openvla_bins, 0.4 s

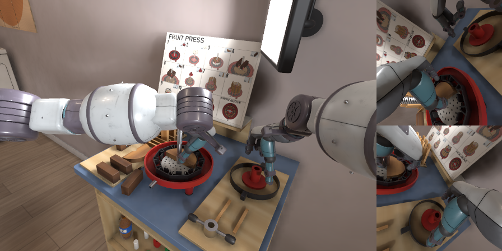R 219 118 665, -5 88 47, -17 -47 87, 85, tips 21 -13 152, 22 130 153, 8 54 93. L 6 86 688, -39 67 63, -54 38 -75, 40, tips 22 -16 153, 22 -99 155, 9 -54 93. Base. Camera 489, 5 -88 -47

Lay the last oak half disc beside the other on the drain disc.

128 128 128 128 128 128 183 128 128 128 128 128 128 128 128 128 128 127 128 128 128 128 87 128 128 128 128 128 128 128 128 128 128 128 128
